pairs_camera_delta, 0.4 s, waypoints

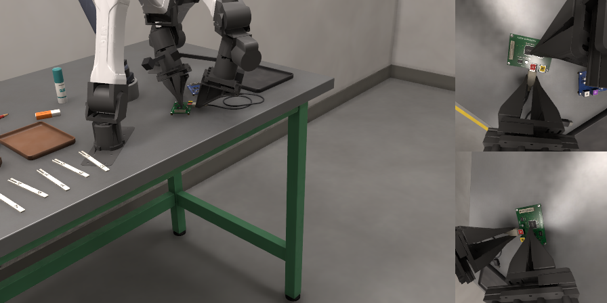R -124 -130 1369, 34 93 13, -93 30 22, 0. L -75 -128 1367, -25 85 46, 8 -45 89, 14. Camera 1375, -4 -89 -46

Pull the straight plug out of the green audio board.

R: position x=+0 y=+0 z=-1 rotation rx=+0.1 ry=+0.1 rz=+0.0 | L: position x=+14 y=+0 z=-1 rotation rx=-0.9 ry=+1.2 rz=-1.8 grip=-10
